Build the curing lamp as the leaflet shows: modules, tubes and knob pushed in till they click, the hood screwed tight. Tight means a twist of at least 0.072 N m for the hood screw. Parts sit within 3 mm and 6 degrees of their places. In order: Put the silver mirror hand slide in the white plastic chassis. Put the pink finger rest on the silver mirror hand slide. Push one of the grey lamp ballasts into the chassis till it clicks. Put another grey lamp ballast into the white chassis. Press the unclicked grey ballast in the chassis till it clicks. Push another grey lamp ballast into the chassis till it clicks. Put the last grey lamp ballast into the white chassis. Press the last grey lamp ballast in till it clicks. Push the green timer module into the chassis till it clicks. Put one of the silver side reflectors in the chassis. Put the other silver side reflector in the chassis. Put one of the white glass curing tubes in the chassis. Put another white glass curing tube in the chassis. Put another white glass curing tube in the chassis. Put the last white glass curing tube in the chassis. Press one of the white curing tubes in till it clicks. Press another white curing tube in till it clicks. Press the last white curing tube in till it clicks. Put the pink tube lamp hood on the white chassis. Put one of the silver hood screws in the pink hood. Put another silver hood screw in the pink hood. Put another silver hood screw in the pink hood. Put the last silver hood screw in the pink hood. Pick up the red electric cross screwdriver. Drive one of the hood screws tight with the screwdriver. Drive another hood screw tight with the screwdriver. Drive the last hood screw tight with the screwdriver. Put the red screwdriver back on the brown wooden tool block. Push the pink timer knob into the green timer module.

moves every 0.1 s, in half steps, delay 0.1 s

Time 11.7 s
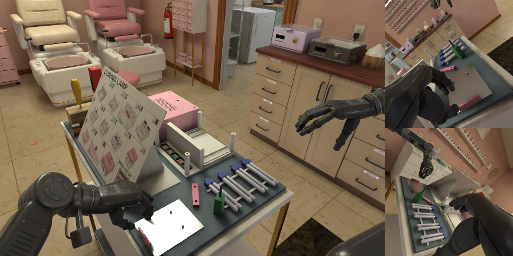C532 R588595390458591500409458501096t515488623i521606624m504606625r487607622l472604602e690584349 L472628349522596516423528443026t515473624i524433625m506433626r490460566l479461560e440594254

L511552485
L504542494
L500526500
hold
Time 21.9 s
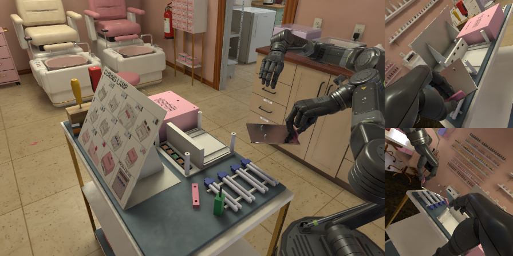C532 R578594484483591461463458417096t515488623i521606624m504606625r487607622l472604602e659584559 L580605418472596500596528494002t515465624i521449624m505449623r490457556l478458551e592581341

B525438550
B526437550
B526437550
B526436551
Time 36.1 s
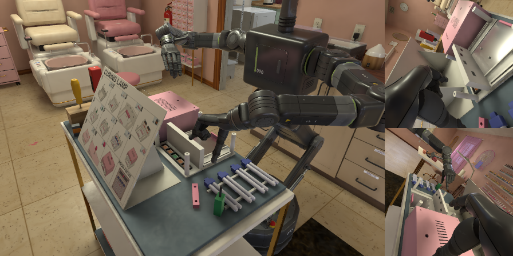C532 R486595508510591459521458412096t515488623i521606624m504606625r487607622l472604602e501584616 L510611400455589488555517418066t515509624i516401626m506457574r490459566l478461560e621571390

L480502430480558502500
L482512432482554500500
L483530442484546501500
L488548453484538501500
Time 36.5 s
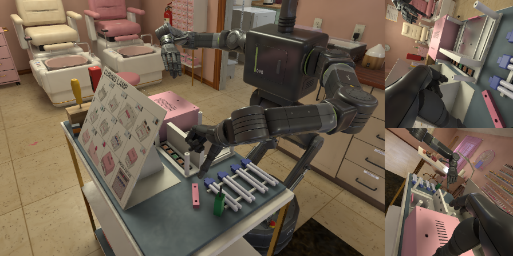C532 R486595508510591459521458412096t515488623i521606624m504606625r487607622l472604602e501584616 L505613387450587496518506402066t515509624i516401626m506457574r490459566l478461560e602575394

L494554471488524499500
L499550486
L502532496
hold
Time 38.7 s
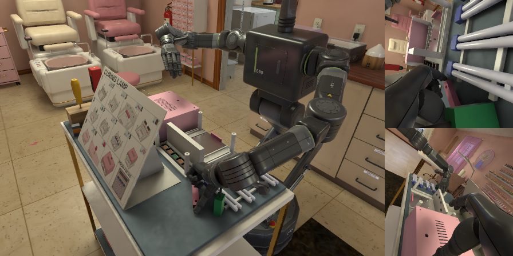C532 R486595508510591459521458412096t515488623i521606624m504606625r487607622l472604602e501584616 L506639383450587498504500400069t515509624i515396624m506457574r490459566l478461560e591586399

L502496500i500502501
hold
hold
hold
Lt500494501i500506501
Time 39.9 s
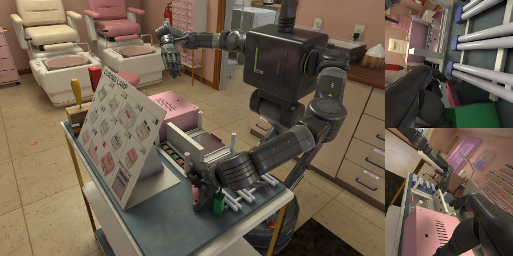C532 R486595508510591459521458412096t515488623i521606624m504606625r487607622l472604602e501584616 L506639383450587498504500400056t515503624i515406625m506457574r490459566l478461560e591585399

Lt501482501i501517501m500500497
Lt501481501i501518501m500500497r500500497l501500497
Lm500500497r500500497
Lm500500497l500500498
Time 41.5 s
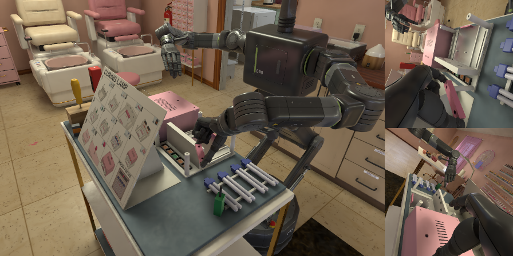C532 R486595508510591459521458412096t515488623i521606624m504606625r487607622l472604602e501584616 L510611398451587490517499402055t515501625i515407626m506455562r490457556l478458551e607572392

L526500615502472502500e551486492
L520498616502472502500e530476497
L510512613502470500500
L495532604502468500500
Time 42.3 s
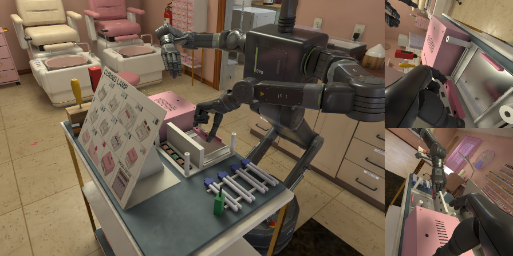C532 R486595508510591459521458412096t515488623i521606624m504606625r487607622l472604602e501585616 L511622438459587472555500417055t515501625i515407626m506455562r490457556l478458551e610566392

L495538514t499482500
L500518502500498500500
hold
L502498500
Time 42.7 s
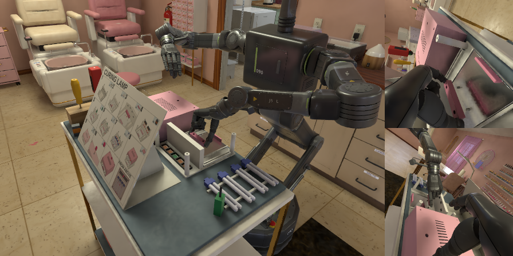C532 R486595508510591459521458412096t515488623i521606624m504606625r487607622l472604602e501585616 L509629441460587470559500419055t514500624i515407626m506455562r490457556l478458551e605571393

L502498500
L502500500
L498512498502500504500
L496526498501500506500
L498526496t501482501
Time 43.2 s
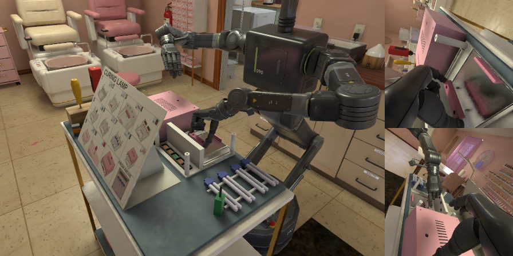C532 R486595508510591459521458412096t515488623i521606624m504606625r487607622l472604602e501584616 L509631441458586471559501419055t514500624i515407626m506455562r490457556l478458551e605572393

L500520498500498504500
L502514500
L502512500
L502506498
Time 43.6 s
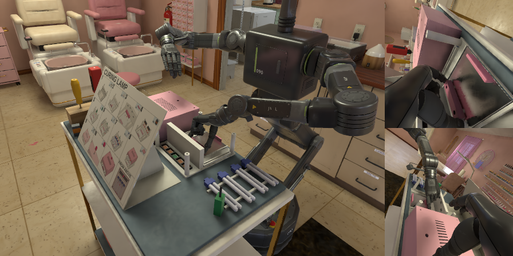C532 R486595508510591459521458412096t515488623i521606624m504606625r487607622l472604602e501585616 L508635441457585470560502420055t514500624i515407626m506455562r490457556l478458551e605576393

hold
hold
L502500500
Lt503482501e498492500
Rr500499500
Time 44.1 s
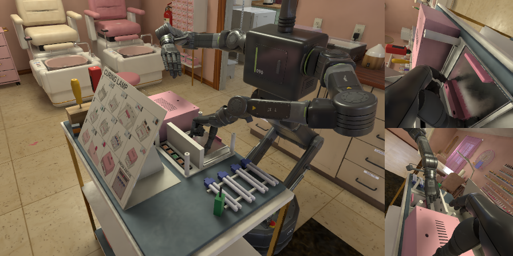C532 R486595508510591459521458412096t515488623i521606624m504606625r487607622l472604602e501585616 L508636441457585470560502420055t514500624i515407626m506455562r490457556l478458551e605577393

Ri501500500m501500500r500482501l500494503
Ri502500500r501452490l503467506
Ri502500500m502500500r502439461l507441489
Rr502458450l507445460
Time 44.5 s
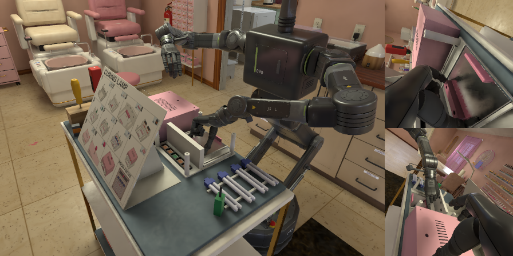C532 R486595508510591459521458412096t515488623i523605624m505606625r488555608l476567607e501584616 L508636441457585470560502420055t514501624i515407626m506455562r490457556l478458551e605575393

Rr501485460l502473456
Rl501496471
hold
R500498498t500502501i500495501m500498500r501500497l501500496 Lt502485501i500515500
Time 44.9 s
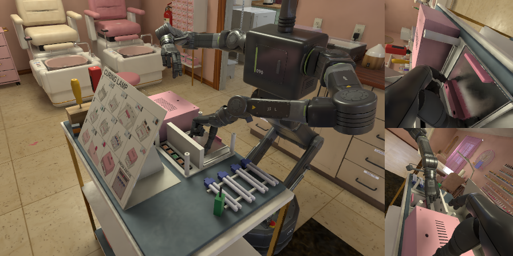C532 R486595508510591459521458412096t515488623i523606624m506606625r489540568l478539562e501584616 L508636441457585470560502420055t514501624i515407626m506455562r490457556l478458551e605575393

R479504490506508502500t500507501i500489501m500492500 Lt501495501i500505501
R454512480512518503500t500511501i501486501m500488500r500500499 Lt500501500i500499500
R430518470516526503500t500513501i501488500m500488500 Lt500501500
R417522465520532506500t500512500i500489500m500488500 Lt500501500i500499500
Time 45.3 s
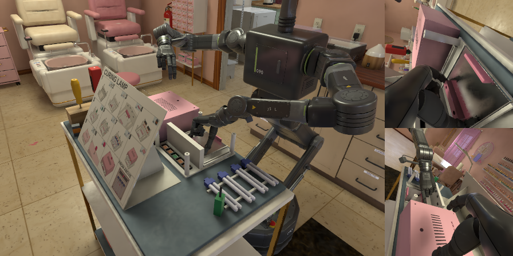C532 R479597506506593463514463408082t515497624i524592626m506596625r490540566l479539560e498587613 L508636441457585470560502420057t514502624i515406626m506455562r490457556l478458551e605575393

R409524464521534508500t500512500i500489500m500488500 Lt500502500i500498500
R409524462521534508500t500512500i500489500m500488500 L502496498t501505500i501495500m500500501r500500501l500500501
R407524462521534508500t500512500i500490500m500488500 L502476498t502506500i501495500m500501505r500500503l500501504
R409524462521534508500t500510500i500495500m500495500 L504450496502500500500t501503500m500502507r500501503l501503504
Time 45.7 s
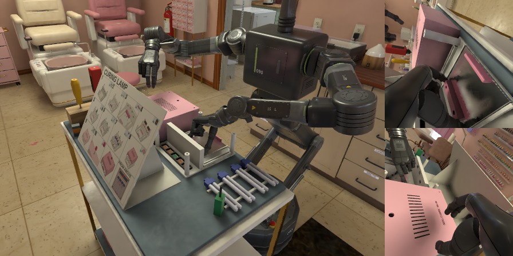C532 R460603499495597477493477403052t515512625i524578626m506581625r490540566l479539560e490593599 L508636441457585470560502420062t514505625i515402626m506455563r490457557l478458551e605576393

R407524464521536508500t500503500i500497500m500495500 L523434486506498499500t501503499i500498499m500502508r500502506l501501504
R409524464521536508500t500502500m500497500 L546434474514494499500t500499500m500500506r500501504l500500502
R411524464521534508500t500504499i500496499m500497499r500500499 L568442460520492500500m500500504r500500504l500500502
R418522467519530508500t500501500i500499500m500499500r501500500 L578450450524490498500r500500502l500500502
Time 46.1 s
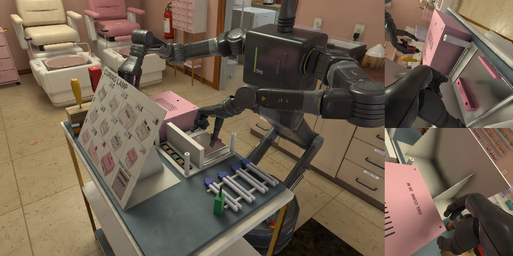C532 R440608492488599495470491405040t515519625i524573626m506574625r490540566l479539560e483594583 L514624437458587475562507422064t515508624i515402626m506457572r490459562l478460556e612569391

R434518474516524505500t500501500i500501500r501500500 L583452445526488498500t500501500m500500501r500500502
R449514482512518505500r500500501 L585454445528488498500r500500502l501500502
R471508490508512505500r499500500 L587454447528488498500
L587454447526490496500r500501501
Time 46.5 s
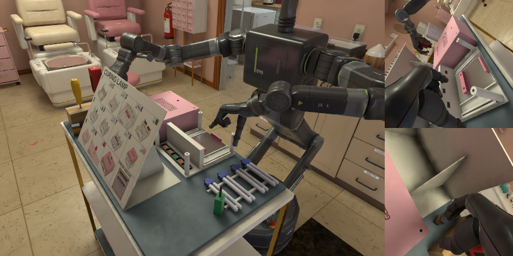C532 R426612487485599508455500411038t515520624i524573625m506574625r490540566l479539560e480593567 L533613425460591490569522431064t515509624i515403626m506457574r490459565l479460559e642569391

L585454447526490496500l500501501
L585456445526488496500
L585458445528488496500
L585456445528488498500
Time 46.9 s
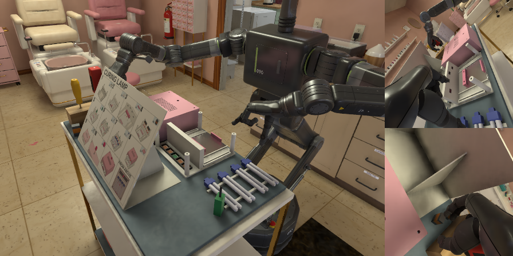C532 R426612487484598508454500411038t515520624i524574625m506574625r490540566l479539560e480593567 L548605416462593502574532440064t515509624i515403626m506457574r490460566l478461560e657570395

L581458449526490498500
L578460452524490496500
L563468461520492496500
L549474470514494497500
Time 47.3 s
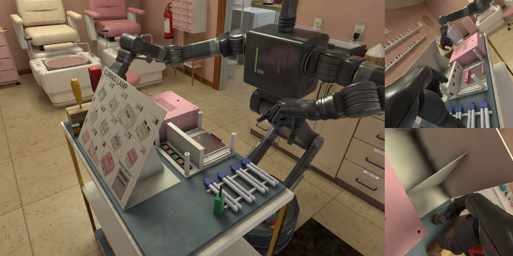C532 R426612487484598508454500411038t515520624i524574625m506574625r490540566l479539560e480593567 L566596405463591517579541454064t515509624i515403626m506457574r490460566l478461560e674571405

L528484482508496499500
hold
hold
hold
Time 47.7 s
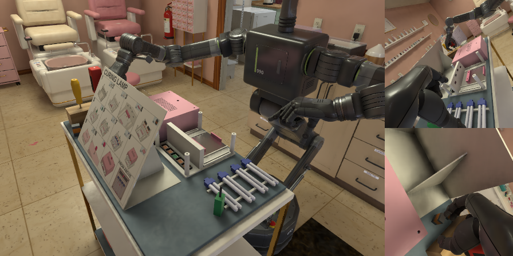C532 R426612487484598508454500411038t515520624i524574625m506574625r490540566l479539560e480593567 L569594403463591520580542457064t515509624i515403626m506457574r490460566l478461560e677571406

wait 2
R500496504 L500500504
hold
R500496504
R500496502
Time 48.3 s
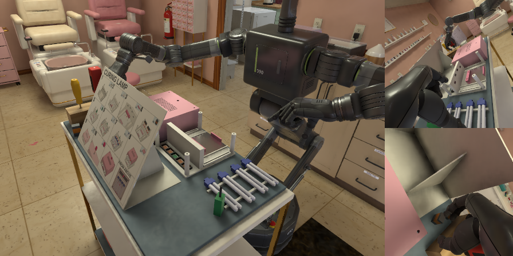C532 R426612487484598508454500411038t515520624i524574625m506574625r490540566l479539560e480593567 L569595403463591520580542457064t515509624i515403626m506457574r490460566l478461560e676571406

hold
hold
R487516491
R472536480
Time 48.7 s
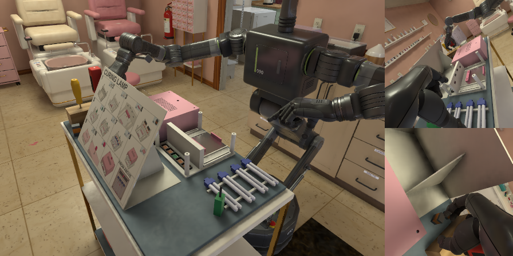C532 R426612487484598508454500411038t515520624i524574625m506574625r490540566l479539560e480592567 L569595403463591520580542457064t515509624i515403626m506457574r490460566l478461560e676571406

R462548473
R460548473
R462546473500502500500
R466548475
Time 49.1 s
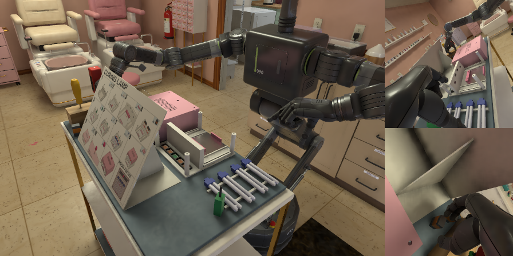C532 R418622481485598508454501411038t515521624i524574625m506574625r490540566l479539560e480594557 L569595403463591520580542457064t515509624i515403626m506457574r490460566l478461560e676571406

R477544484
R491540493
R498522500
R500508502
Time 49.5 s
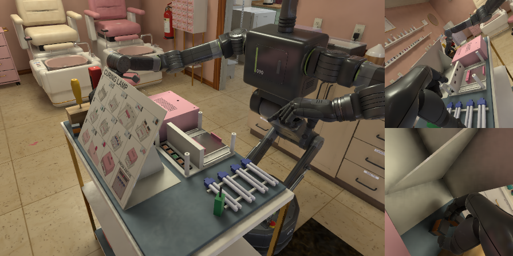C532 R414630478485598509453501412038t515521624i524574625m506574625r490540566l479539560e480596553 L569595403463591520580542457064t515509624i515402626m506457574r490460566l478461560e676571406

hold
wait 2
Rt500505500i500494500m500494500
Rt500511500i500489500m500489500
Rt500512500i500488500m500488500
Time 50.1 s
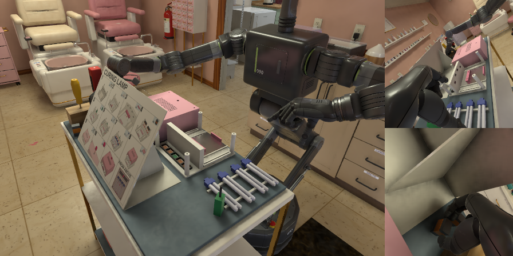C532 R414631478485598509453501412036t515522624i524572625m506572625r490540566l479539560e481597553 L569595403463591520580542457064t515509624i515402626m506457574r490460566l478461560e676571406

Ri500492500m500489500
Rt501509497i499496498m500497498r500500499l500500499
Rt502520493i498493497m500493495r500500497l500500497
Rt503528489i498489495m499490493
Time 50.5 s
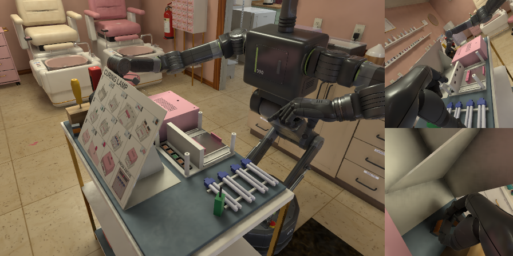C532 R414631478485598509453500412024t515526625i524565626m506565627r490540566l479539559e481597553 L569595403463591520580542457064t515509624i515402626m506457574r490460566l478461560e676571406

Rr500500497l501501497
Rt502526491i498485496m499486495r500500497
Rl501501498
Rr500500497l500500498
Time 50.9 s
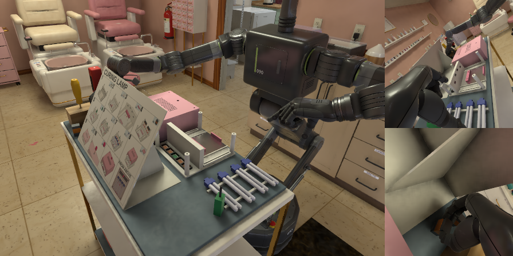C532 R414631478485598509453501412022t516528624i524566626m506566625r490540562l479540555e481597553 L569595403463591520580542457064t515509624i515402626m506457574r490460566l478461560e676571406

hold
Ri498485495r500501497l500500498
hold
R505484506
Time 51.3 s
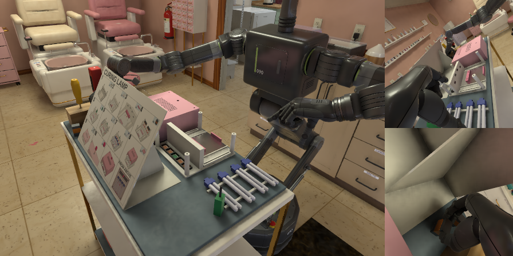C532 R414631478485598509453501412022t515528624i524565626m506565625r490540558l479540553e481597553 L569595403463591520580542457065t515509624i515402626m506457574r490460566l478461560e676571406

R513458511t502527490r500501498l500501498
R526436520
R543426534e494480552
R555424539500498500500r500502499l500501500
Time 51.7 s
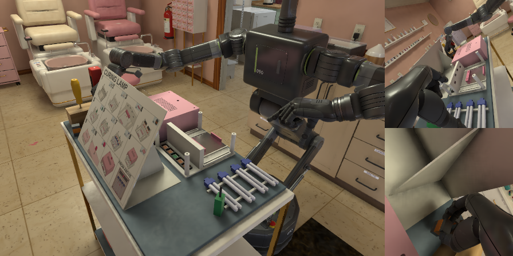C532 R419621481484598509453500412022t515528624i524565626m506565625r490541556l478541551e480594560 L569595403463591520580542457065t515509624i515402626m506457574r490460566l478461560e677571406

R559418539500496500500
R562416529500494498500
R563410519500490498500
R563406511500488498500
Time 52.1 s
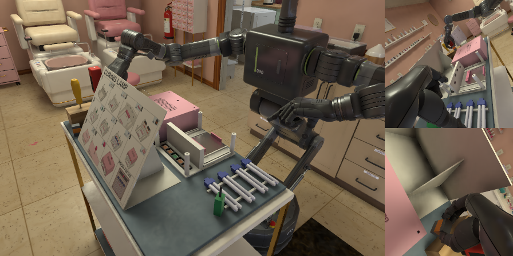C532 R431604487484598508457500410022t515528624i524565626m506565625r490543556l478542551e479590568 L569595403463591520580542457065t515509624i515402626m506457574r490460566l478461560e676571406

R562406507500488498500
R564408503500486498500
R571410496500480500500
R578424480500474500500
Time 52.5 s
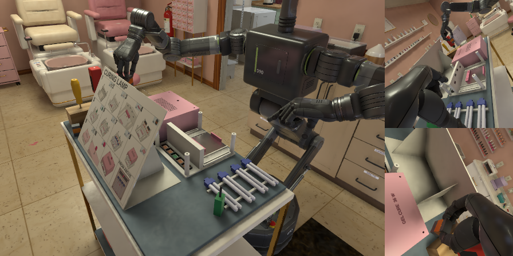C532 R444586488483598506467500406022t515528624i524565626m506565625r490543556l478542551e478583568 L569595403463591520580542457065t515509624i515402626m506457574r490460566l478461560e676571406

R584446461500466498500
R587468443500460498500
R584484435500456500500e498492448
R582494429500454500500e501494444
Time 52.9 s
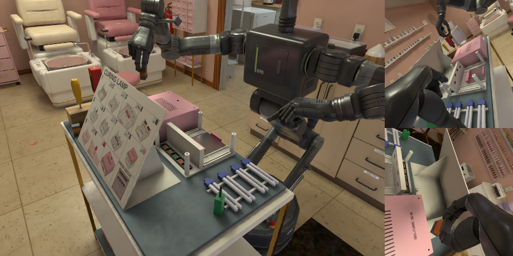C532 R459578479482598502489500401022t515528624i524565626m506565625r490543556l478542551e477580561 L569595403463591520580542457065t515509624i515402626m506457574r490460566l478461560e676571406

R580498429500456498500
R582500427500456498500
R580500429500456500500
R573512426498456500500
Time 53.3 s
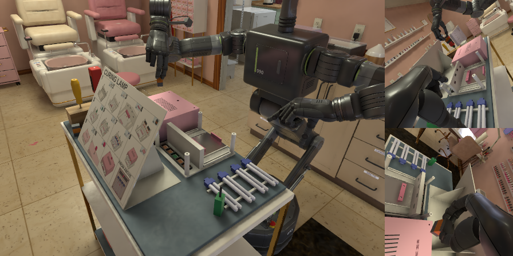C532 R478579461483598497525501403022t515528624i524565626m506565625r490543556l478542551e478580544 L569595403463591520580542457065t515509624i515402626m506457574r490460566l478461560e676571406

R561530425498458500500
R538556431498466500500
R515576439500474500500
R496590448500482498500
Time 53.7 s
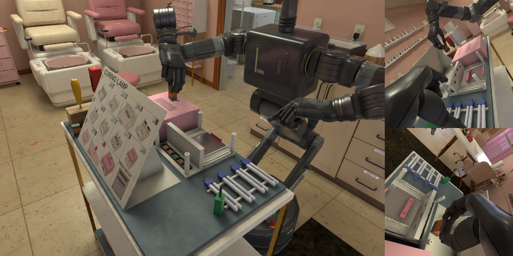C532 R487587447484598492547501412022t515528624i524565626m506565625r490543556l478542551e481582534 L569595403463591520580542457065t515509624i515402626m506457574r490460566l478461560e676571406

R488592451498486500500
R486592455498488500500
R488586457498488500500
R491574467498490500500
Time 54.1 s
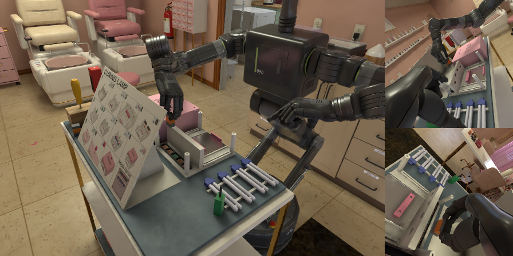C532 R484608435486599491557500418022t515528624i524565626m506565625r490543556l478542551e486592527 L569595403463591520580542457065t515509624i515401626m506457574r490460566l478461560e676571406

R496558482
R498536496500498502500
R500514502
hold
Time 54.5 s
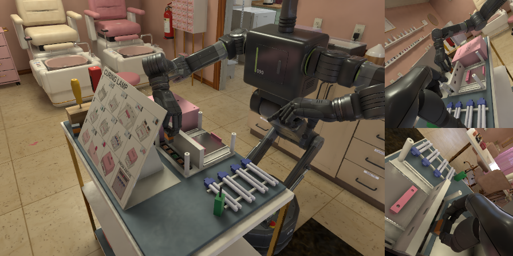C532 R484617433486599490559501419022t515528624i524565626m506565625r490543556l478542551e488596526 L569595403463591520580542457065t515509624i515401626m506457574r490460566l478461560e676571406

hold
R502510504498500500500t503531488i497483494m500484493
R504526504496500502500t505538483i497479492m500480491
R504534504494502501500t505539481i497478491m499480490
